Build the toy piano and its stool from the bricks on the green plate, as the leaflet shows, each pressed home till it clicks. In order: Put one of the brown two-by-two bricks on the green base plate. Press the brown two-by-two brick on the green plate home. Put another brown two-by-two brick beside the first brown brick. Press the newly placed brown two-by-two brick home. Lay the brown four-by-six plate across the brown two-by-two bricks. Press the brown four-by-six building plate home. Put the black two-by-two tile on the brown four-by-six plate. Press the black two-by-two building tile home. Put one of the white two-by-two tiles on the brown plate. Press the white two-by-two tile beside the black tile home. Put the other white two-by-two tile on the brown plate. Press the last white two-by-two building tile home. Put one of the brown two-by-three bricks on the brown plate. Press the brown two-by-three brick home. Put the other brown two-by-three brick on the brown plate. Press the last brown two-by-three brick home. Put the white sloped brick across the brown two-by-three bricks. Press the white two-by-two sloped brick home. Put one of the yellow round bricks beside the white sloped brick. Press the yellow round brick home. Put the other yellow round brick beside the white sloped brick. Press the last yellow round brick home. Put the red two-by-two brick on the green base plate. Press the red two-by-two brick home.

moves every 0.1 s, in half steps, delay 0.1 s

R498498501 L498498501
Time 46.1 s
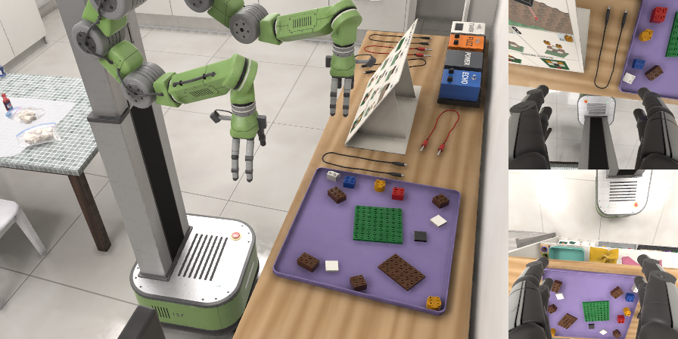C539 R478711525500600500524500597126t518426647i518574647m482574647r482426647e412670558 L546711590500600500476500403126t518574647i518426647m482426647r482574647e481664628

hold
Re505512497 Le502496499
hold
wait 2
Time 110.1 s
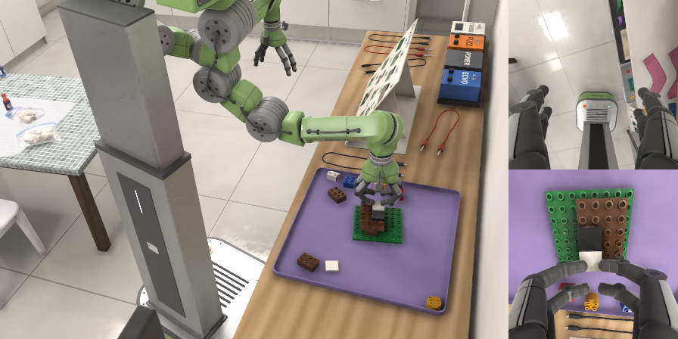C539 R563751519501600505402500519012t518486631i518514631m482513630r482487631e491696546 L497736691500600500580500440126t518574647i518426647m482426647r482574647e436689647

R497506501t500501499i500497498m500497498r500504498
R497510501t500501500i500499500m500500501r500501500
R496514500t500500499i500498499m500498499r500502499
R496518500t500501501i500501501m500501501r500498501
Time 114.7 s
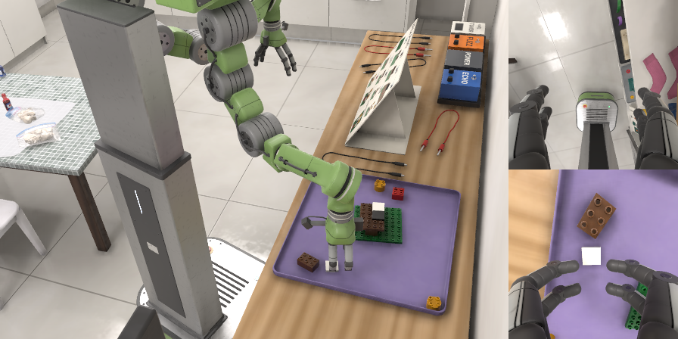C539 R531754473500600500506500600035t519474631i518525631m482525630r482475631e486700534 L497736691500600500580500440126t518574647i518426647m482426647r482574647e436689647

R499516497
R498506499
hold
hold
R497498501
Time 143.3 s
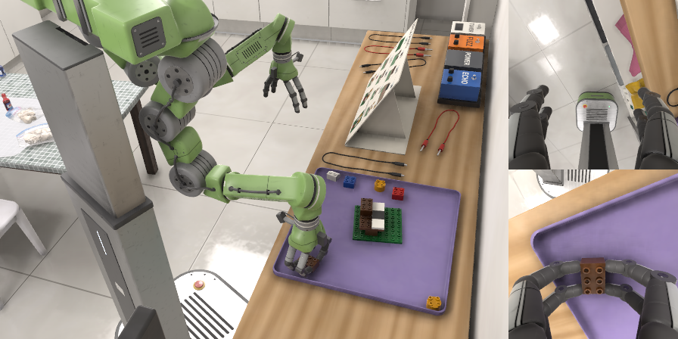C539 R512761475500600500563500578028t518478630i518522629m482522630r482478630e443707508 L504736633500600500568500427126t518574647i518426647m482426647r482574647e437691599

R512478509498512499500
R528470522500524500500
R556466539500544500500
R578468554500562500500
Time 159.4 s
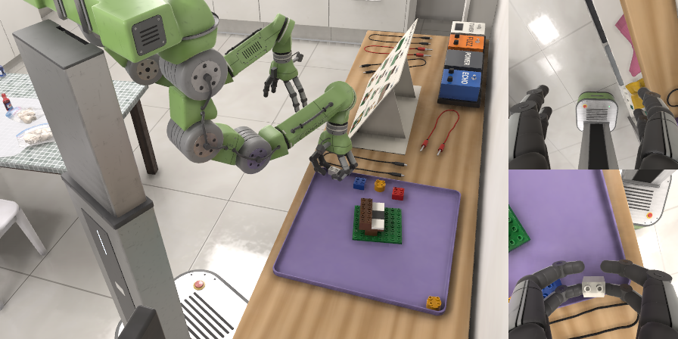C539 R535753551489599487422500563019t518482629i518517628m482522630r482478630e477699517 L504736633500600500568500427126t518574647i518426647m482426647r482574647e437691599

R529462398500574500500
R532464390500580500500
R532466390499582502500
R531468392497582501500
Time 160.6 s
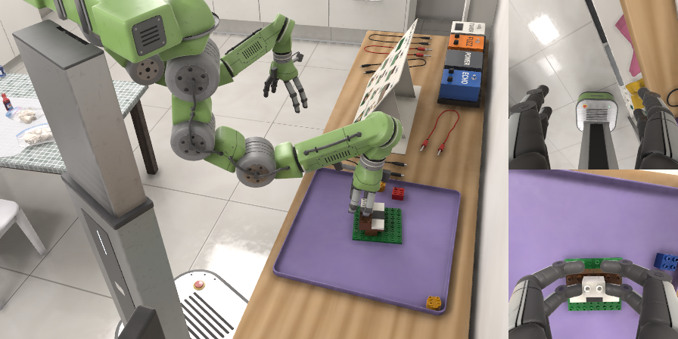C539 R548745509483598503519500598019t518482629i518517628m482522630r482478630e483698504 L504736633500600500568500427126t518574647i518426647m482426647r482574647e437691599

hold
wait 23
R498500499
R498504499
R497504501
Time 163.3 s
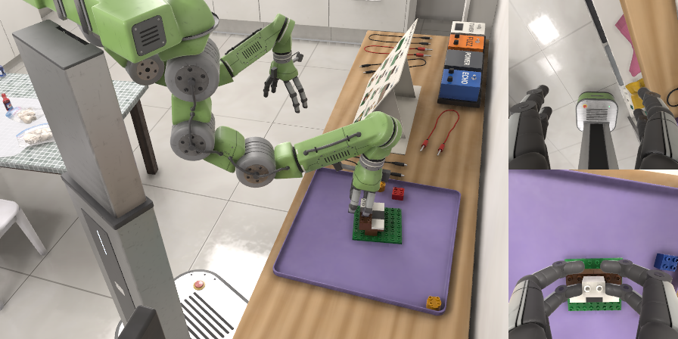C539 R548745509483598503519500598019t518482629i518517628m482522630r482478630e483698504 L504736633500600500568500427126t518574647i518426647m482426647r482574647e437691599

R496502500e498498499
R498502499e498494499
R498502499e500494500 Le502498501
R496502500e500498500
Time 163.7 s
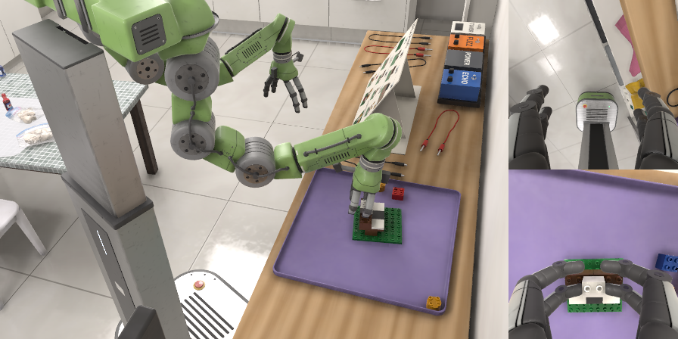C539 R548746509483598503519500598019t518482629i518517628m482522629r482478630e482697504 L504736633500600500568500427126t518574647i518426647m482426647r482574647e437691599

R496502500e500500500
R498502499m500495499e500500500
Re502500501
hold
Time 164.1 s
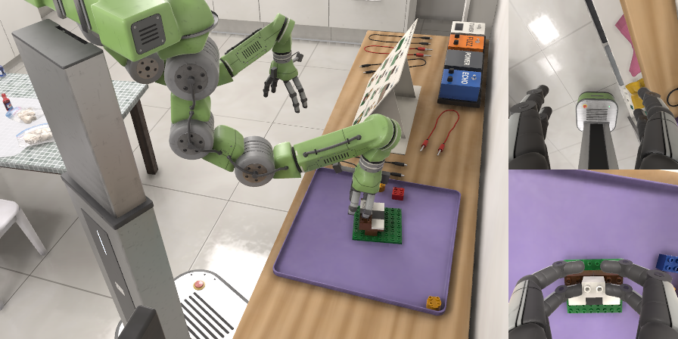C539 R548747509483598503519500598019t518482629i518517628m482522629r482478629e482697504 L504736633500600500568500427126t518574647i518426647m482426647r482574647e437691599

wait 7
R498500499t500499500i500501500m500496499r500504499
R498498499t500496501i500505501m500499500r500499500
Rt500492502i500509502m500504501r500496501e500490500 Le502500501
R498496499501500498500t500492502i500509502m500505501r500494501
R496486500498500493500m500506501
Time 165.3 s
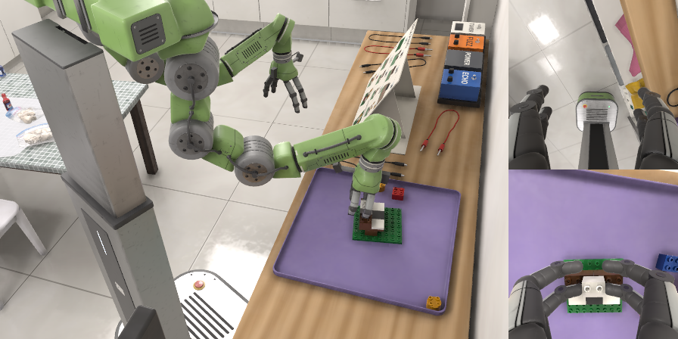C539 R548746509483598503519500598027t518478630i518521629m482523630r482477630e482696504 L504736633500600500568500427126t518574647i518426647m482426647r482574647e437691599

R493478502498500489500m500504501
R493472502498500484500m500501500
R491474501498502484500t500507500i500497500m500497500r500503500
R493484502497502490500i500495500m500495500r500505500
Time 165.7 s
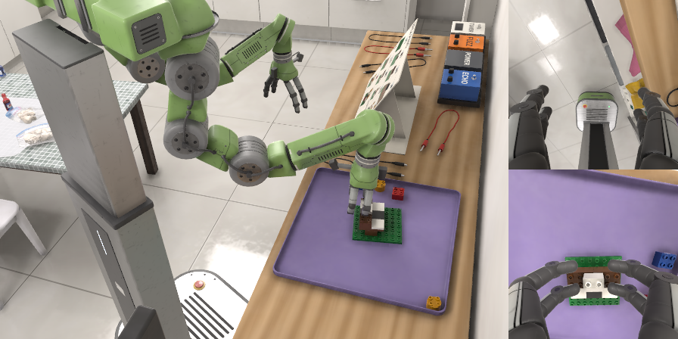C539 R547743509491600502519500598038t518473631i518527630m482528631r482473630e478697504 L504736633500600500568500427126t518574647i518426647m482426647r482574647e437691599

R497496501m500495500
R500502500i500495500m500495500r500505500
R498502499i500495500m500495500r500505500
R496502499t500501500i500495500m500495500r500505500
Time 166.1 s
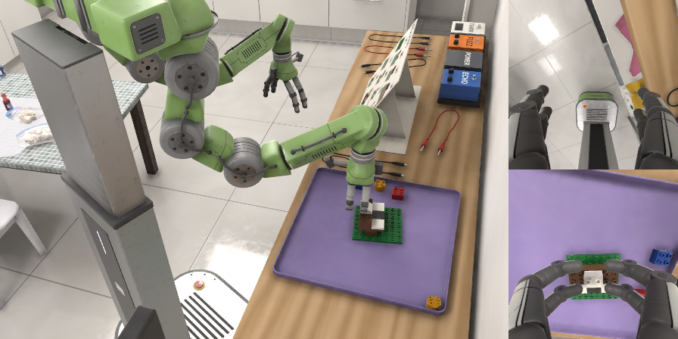C539 R547741510495600501519500598026t518480631i518522630m482523631r482477630e475697504 L504736633500600500568500427126t518574647i518426647m482426647r482574647e437691599

Rt500502500i500495500m500495500r500505500
R497500501t500503500i500495500m500495500r500505500
Rt500503499i500495500m500495500r500505500
R498500499t500504499i500495500m500495500r500505500
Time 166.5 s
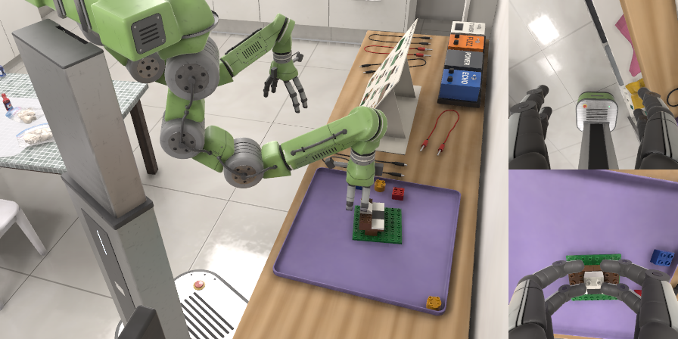C539 R547742510495600501520500598019t518481631i518516630m482517631r482483630e475698504 L504736633500600500568500427126t518574647i518426647m482426647r482574647e437691599

R498502499t500504500i500495500m500495500r500505500
R498506499t500504500i500495500m500495500r500505500
R498510499t500504500i500495500m500495500r500505500
R500514500t500504500i500495500m500495500r500505500
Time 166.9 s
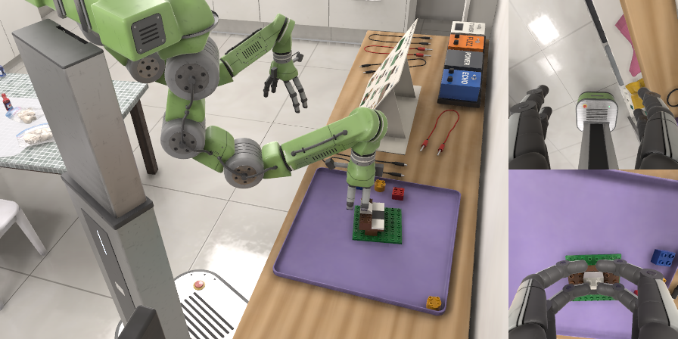C539 R547743510495600501519500598008t518486631i518511630m482511631r482489630e475698504 L504736633500600500568500427126t518574647i518426647m482426647r482574647e437691599

R500518500t500504500i500495500m500496501r500504501
R500524500t500504500i500496500m500496501r500504501
R498526499t500504500
R496530499t500505500
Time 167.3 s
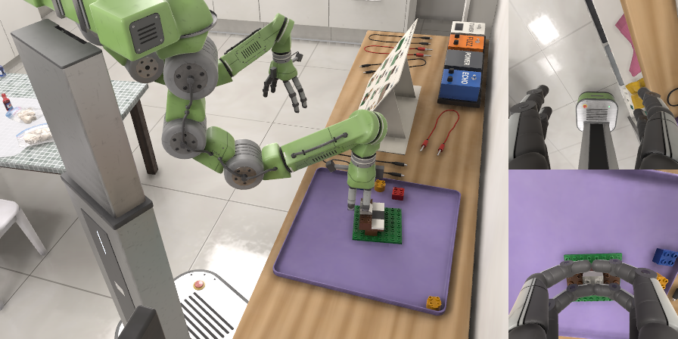C539 R548744510496600501519500598000t518491631i518505631m482506629r482494629e476699504 L504736633500600500568500427126t518574647i518426647m482426647r482574647e437691599

R497536497t500500499m500501501r500499501
R497536497t500502499i500495498m500498501r500502501
R497536497t500501498i500495497
R497534497
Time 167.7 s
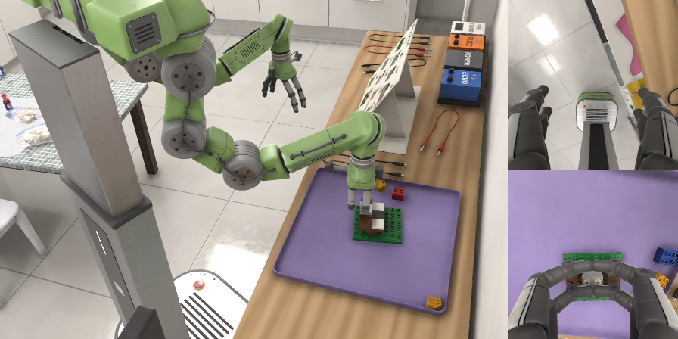C539 R548745510498600501519500598000t518492631i518505631m482506626r482493626e476700504 L503736633500600500568500427126t518574647i518426647m482426647r482574647e437691599

R497536497
hold
hold
R499518497
R503500499i500497498m500499503r500502503
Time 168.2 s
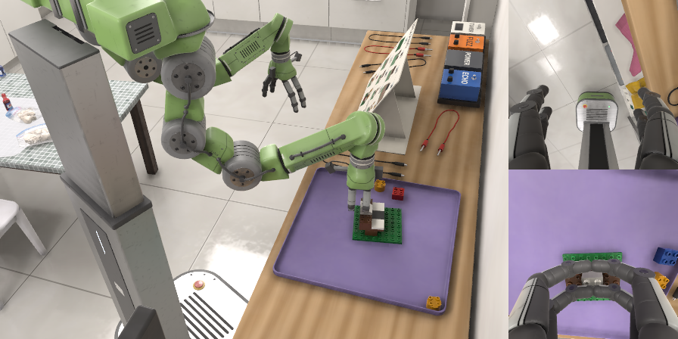C539 R548745510499600501520500598000t518492631i518504631m482506626r482493626e475700504 L503736633500600500568500427126t518574647i518426647m482426647r482574647e437691599

R512480509500502504500t500497499i500503499m500504503r500497503
R523462524501504498500t500488502i500514501m500514503r500487503
R539468554499508491500t500483500i500521500m500519501r500482501
R554492581496514483500t500485501i500519501m500517501r500484501
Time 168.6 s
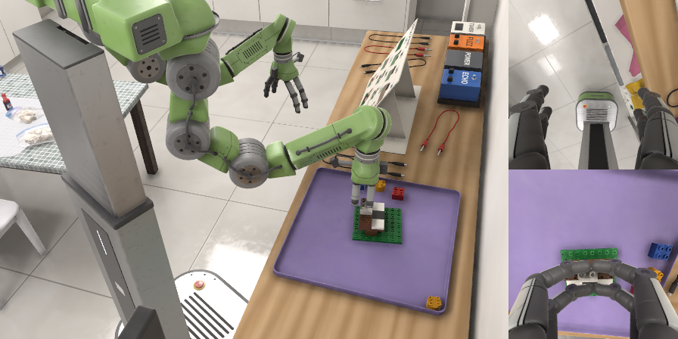C539 R552741512497600501521500598003t518488630i518507630m482510630r482490630e479698505 L505736633500600500568500427126t518574647i518426647m482426647r482574647e437691599

R566506596495516481500t500492499m500510500
R569512598495516481500i500505500
R563520587496514481500
R549528568498510484500
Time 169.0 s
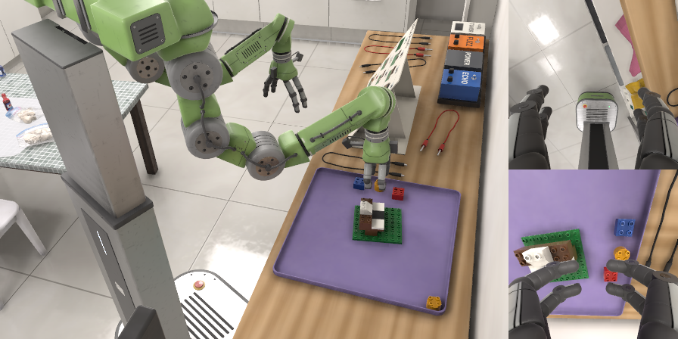C539 R566742531509600496532501595035t518474631i518526631m482526631r482475631e489699512 L504736633500600500568500427126t518574647i518426647m482426647r482574647e437691599

R527532541500506489500
R510530519
R500518506501502496500
R497506501
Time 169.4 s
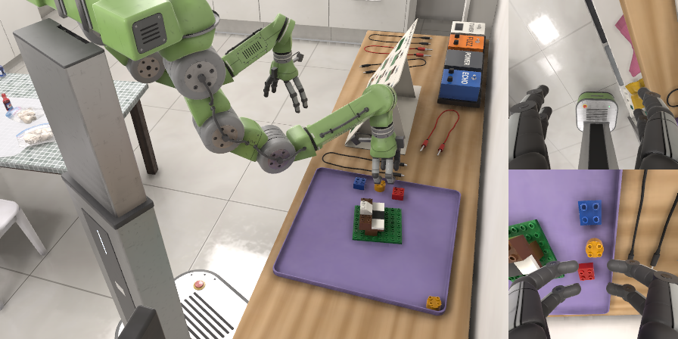C539 R574748541515599494537500593036t518474630i518526631m482526630r482474631e493699517 L504736633500600500568500427126t518574647i518426647m482426647r482574647e437691599

hold
hold
hold
R496508500e501512503 Le503508503
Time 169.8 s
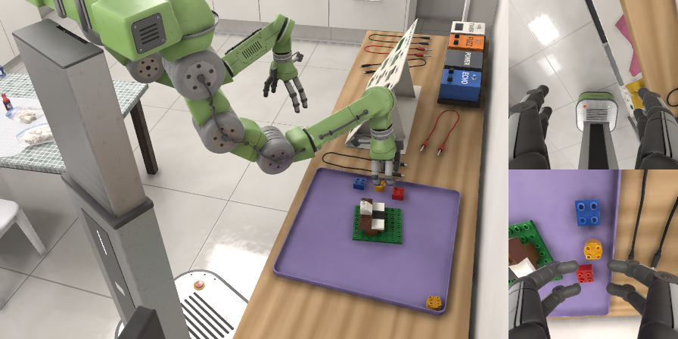C539 R574749541516599494537500593036t518474630i518526631m482526630r482474631e492699517 L504736633500600500568500427126t518574647i518426647m482426647r482574647e437691599

R496516500500498500500
R497526501
R499530502
R497528501
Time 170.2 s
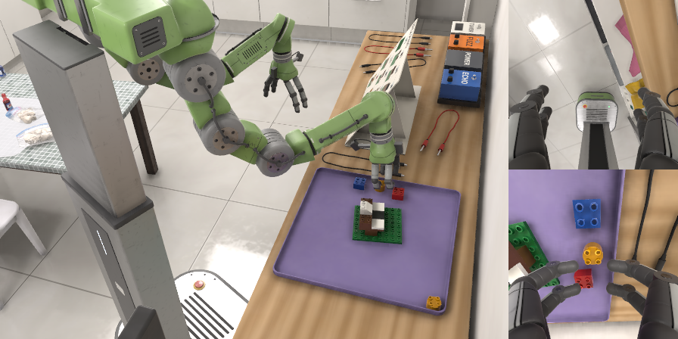C539 R573754541516599494536500593036t518474630i518526631m482526630r482474631e492701517 L504736633500600500568500427126t518574647i518426647m482426647r482574647e437692599

R497520501
R496510500
hold
hold
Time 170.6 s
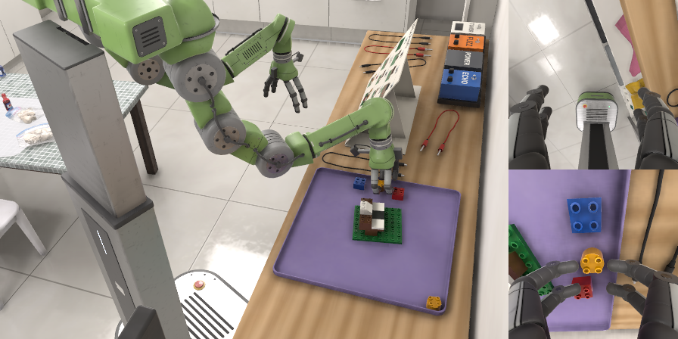C539 R573758541516599494536500593036t518474630i518526631m482526630r482474631e492702517 L504736633500600500568500427126t518574647i518426647m482426647r482574647e437692599

Rt500504500i500497500m500497500r500503500
Rt500506500i500495500m500492500r500505500
Ri500495500m500495500r500505500
Ri500495500m500495500r500505500
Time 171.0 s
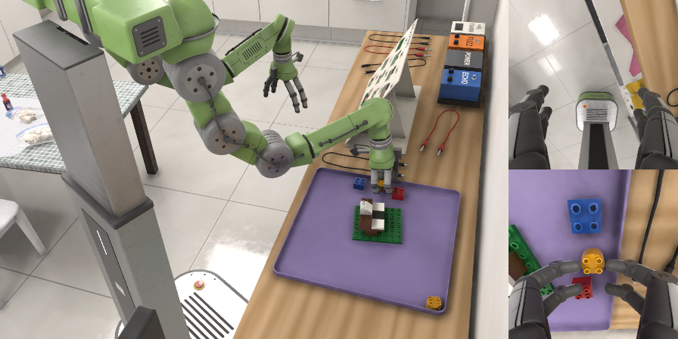C539 R573758541516599494536500593029t518478631i518523631m482522631r482477631e492702517 L504736633500600500568500427126t518574647i518426647m482426647r482574647e437692599

Rt500497500i500500499m500495500r500505500
Rt500498500i500499499m500499500r500501500
Rt500500499i500496498m500497499r500503499
Rt500504499i500493498m500497498r500504498
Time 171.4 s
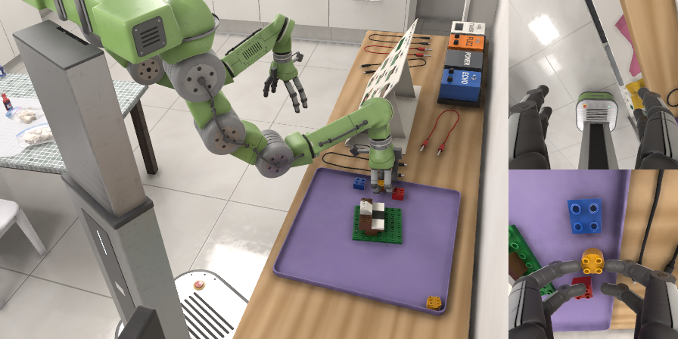C539 R573758541516599494536500593029t518477631i518522630m482518630r482481631e492702517 L504736633500600500568500427126t518574647i518426647m482426647r482574647e437692599

Rm500496498
hold
hold
Rt500503499m500499500r500501500
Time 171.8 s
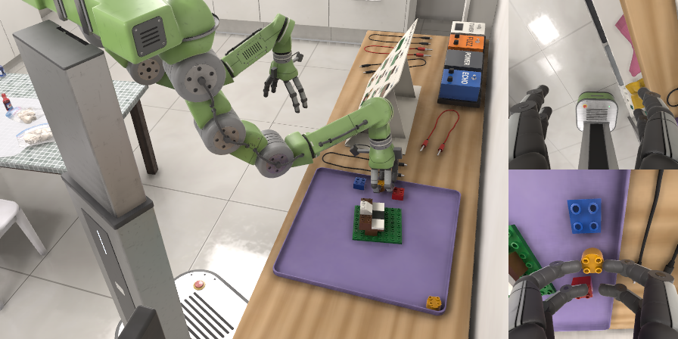C539 R573758541516599494536500593026t518478631i518520630m482514629r482485629e492702517 L504736633500600500568500427126t518574647i518426647m482426647r482574647e437692599

R498500499
hold
R498494499
R497488497498502499500
R491474486498512499500
R482458469501528498500
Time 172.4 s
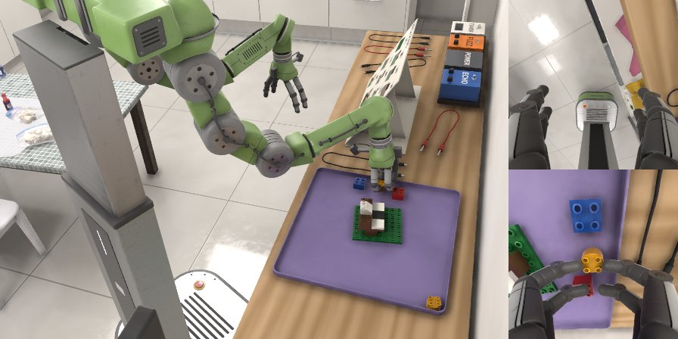C539 R573756541516598493538501593025t518478631i518520630m482514629r482486629e492702517 L504736633500600500568500427126t518574647i518426647m482426647r482574647e437692599

R470446444501550498500
R460442420500568500500
R454440409499578502500
R453442407499580502500
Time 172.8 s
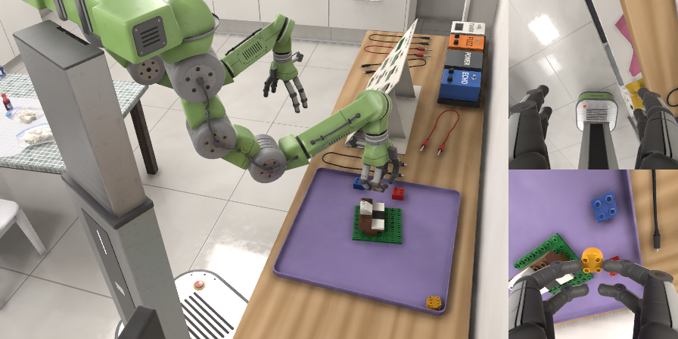C539 R566745527513598488571499570025t518478631i518520630m482514629r482486629e487703513 L504736633500600500568500427126t518574647i518426647m482426647r482574647e437692599

R454442407499580502500
R456442410499580502500e484464475 Le502500501
R457450412499578502500e482450476 Le502502501
R459464418499572502500e481452478 Le502502501
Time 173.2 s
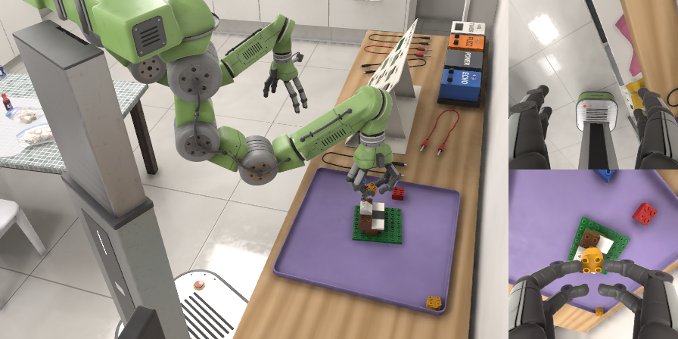C539 R557733508504599484598499518025t518478631i518520630m482514629r482486629e483699507 L504736633500600500568500427126t518574647i518426647m482426647r482574647e437692599

R467494436497554501500e483476483 Le502504501
R477522459497536501500e488502491
R488542480499518502500e491516495
R497546492498506499500e494522498
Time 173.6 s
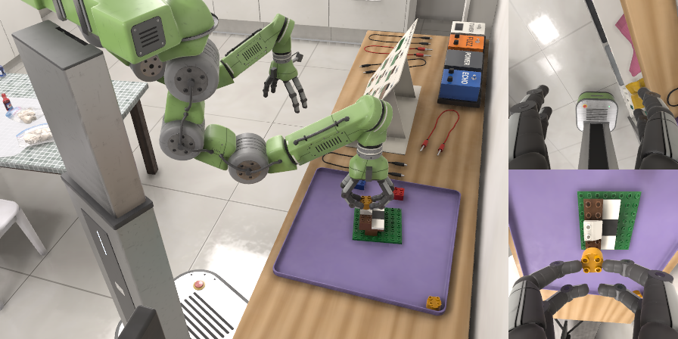C539 R550734495497599483598500482025t518478631i518520630m482514629r482486629e479694503 L504736633500600500568500427126t518574647i518426647m482426647r482574647e438693600

R497542497498502499500
R497532501
R497516501
hold
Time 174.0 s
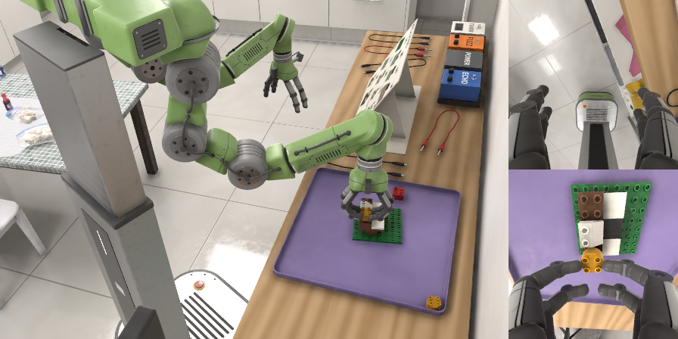C539 R551742495496598483598500481025t518478631i518520630m482514629r482486629e478699503 L504736633500600500568500427126t518574647i518426647m482426647r482574647e438694600

hold
hold
hold
R497500501500504500500
R499502504500508500500
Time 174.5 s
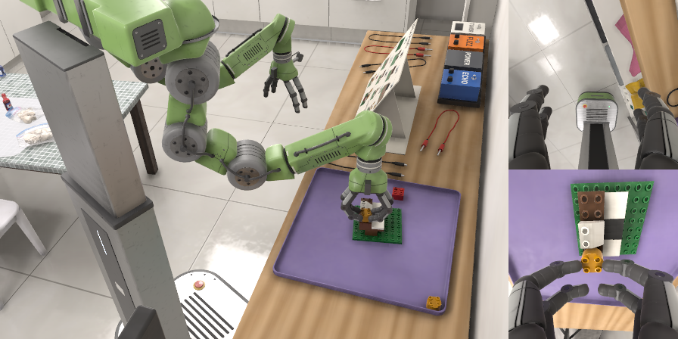C539 R550743495497598483598500481025t518478631i518520630m482514629r482486629e477699503 L504736633500600500568500427126t518574647i518426647m482426647r482574647e438694600

hold
R497500501
R497500501
R497502501
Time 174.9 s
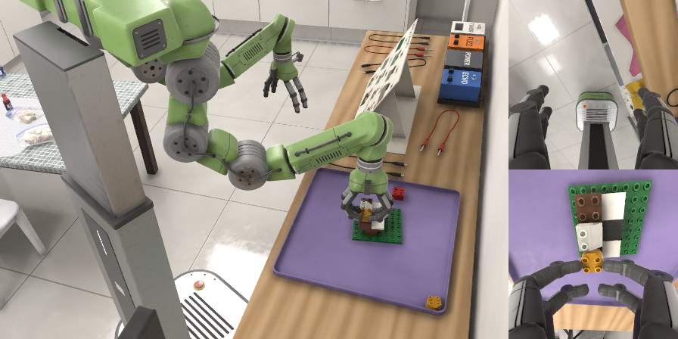C539 R551743496496598483597500478025t518478631i518520630m482514629r482486629e478699503 L504736633500600500568500427126t518574647i518426647m482426647r482574647e438694600

hold
R498502499
hold
hold
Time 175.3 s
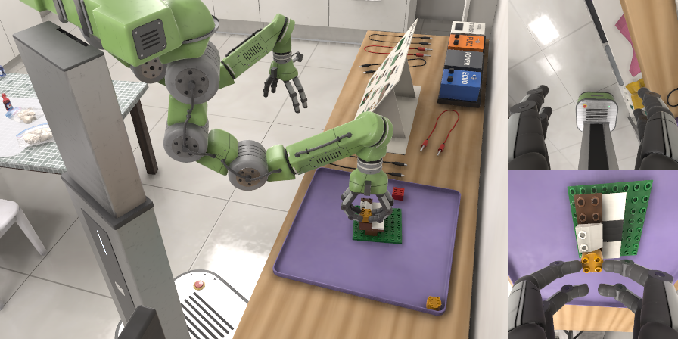C539 R551744496496598483597500478025t518478630i518520630m482514629r482486629e478699503 L504736633500600500568500427126t518574647i518426647m482426647r482574647e438694600

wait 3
R496498500t500502499i500498499
Rt500499500i500499500
R498498499i500501500m500501500r500499500
R498496499503500499500t500498500i500502500m500502500r500498500
R497492501507498498500t500497500i500503500m500503500r500497500
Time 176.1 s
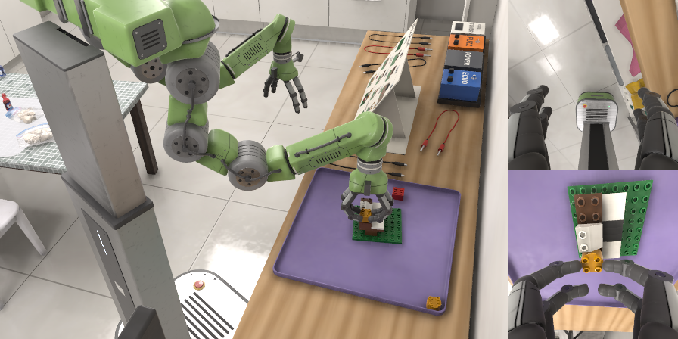C539 R551744496496598483597500478026t518478630i518520630m482514629r482486629e478699503 L504736633500600500568500427126t518574647i518426647m482426647r482574647e438694600

R497488501512496496500t500495500i500506500m500509501r500491501
R498488499515496495500t500497500i500504500m500509501r500491501
R499488497514496497500t500508500i500497500m500498501r500502501
R498492499509496499500t500510500i500489500m500496501r500505501
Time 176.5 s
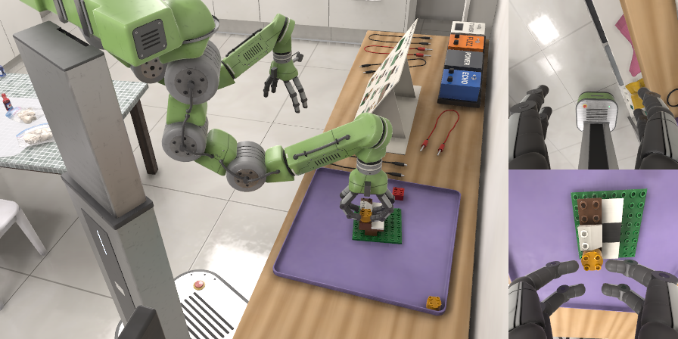C539 R551742496498600491598500480035t518473630i518524630m482521629r482479630e477700502 L504736633500600500568500427126t518574647i518426647m482426647r482574647e438694600

R497498501504498500500i500488500m500490501r500510501
R497502501t500505500i500495500m500496500r500505500
Rt500502500i500495500m500495500r500505500
R498500499
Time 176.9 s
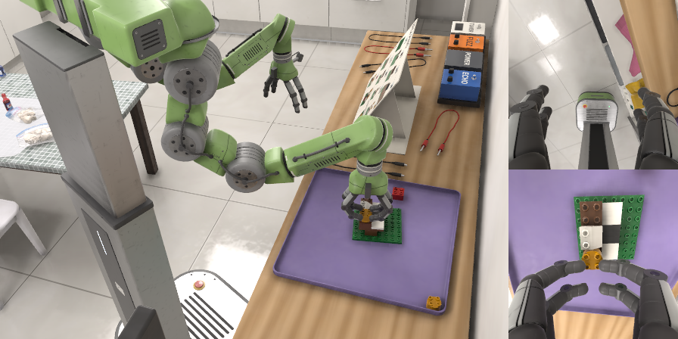C539 R551742496499600495598500481015t518483630i518514630m482514631r482486631e477700502 L504736633500600500568500427126t518574647i518426647m482426647r482574647e438694600

R498502499t500502500
R498506499t500499500i500499500
R497510501t500502499i500496498m500496498r500504498
R497514501t500502500i500501500m500500501r500499500
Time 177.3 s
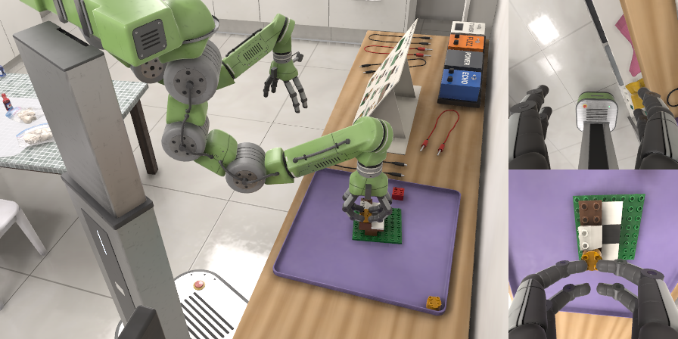C539 R551743496499600495598500481010t518485631i518512631m482512630r482488631e477700502 L504736633500600500568500427126t518574647i518426647m482426647r482574647e438694600

R498518499t500501500i500499499m500499499r500502499
R498522499t500502500i500497499m500497498r500503498
R498524499t500502500i500496499m500495497r500505497
R498528499
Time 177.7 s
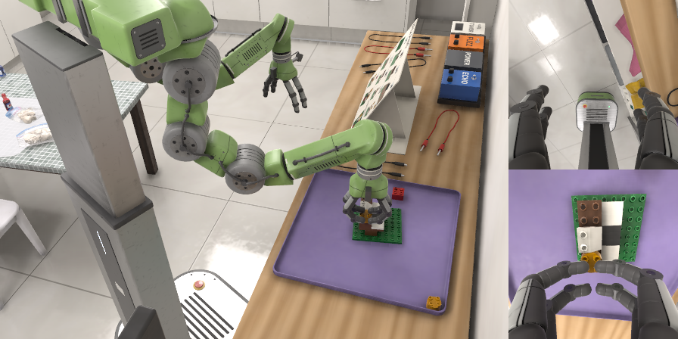C539 R551744496500600496598499481005t518488627i518509627m482510629r482490629e477701501 L504736633500600500568500427126t518574647i518426647m482426647r482574647e438694600

R496532499
R494532500r500501500
hold
R494532500
